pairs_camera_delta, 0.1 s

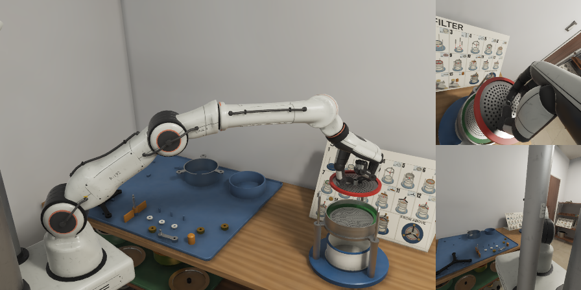R 413 118 1457, 4 91 42, 99 -10 14, 3, tips 26 48 154, 26 81 156, 9 64 89, -15 61 79, -31 60 72. Base. Camera 1036, -4 -90 -42

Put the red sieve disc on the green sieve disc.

position x=+1 y=+8 z=+5 rotation rx=+0.5 ry=-0.6 rz=+1.2 grip=-3 thumb thumb_x=+1 thumb_y=+9 thumb_z=-4 index index_x=+2 index_y=-10 index_z=-5 middle middle_x=+0 middle_y=+0 middle_z=+0 ring ring_x=+0 ring_y=+0 ring_z=+0 little little_x=+1 little_y=+0 little_z=+0 | base forward=+0 left=+0 turn_left=+0.0
